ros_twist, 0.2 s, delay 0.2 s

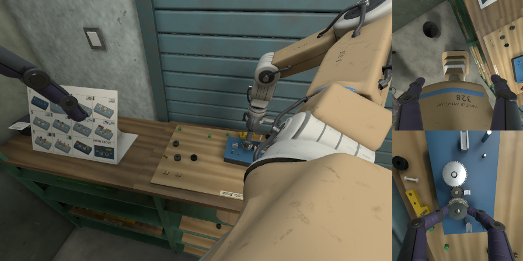R 173 -590 75, 0 0 -100, -21 98 0, 33, tips 0 -24 146, 0 25 146. L 280 -46 437, 0 0 -100, 0 -100 0, 126, tips 0 75 146, 0 -74 147. Base. Head -54 40. Camera 67 -73 544, 44 -62 -65, -81 -58 0

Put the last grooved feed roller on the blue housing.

right_twist: {linear: {x: 0.000, y: 0.000, z: 0.000}, angular: {x: 0.00, y: 0.00, z: 0.00}}
right_gripper: {position: 0.042}
right_thumb: {thumb_x: 0.000, thumb_y: -0.023, thumb_z: 0.000}
right_index: {index_x: 0.000, index_y: 0.021, index_z: 0.002}
left_twist: {linear: {x: 0.000, y: 0.000, z: 0.000}, angular: {x: 0.00, y: 0.00, z: 0.00}}
left_gripper: {position: 0.126}
left_thumb: {thumb_x: 0.000, thumb_y: 0.000, thumb_z: 0.000}
left_index: {index_x: 0.000, index_y: 0.000, index_z: 0.000}
cmd_vel: {linear: {x: 0.000, y: 0.000}, angular: {z: 0.00}}
head: {pan: 0.00, tilt: 0.00}
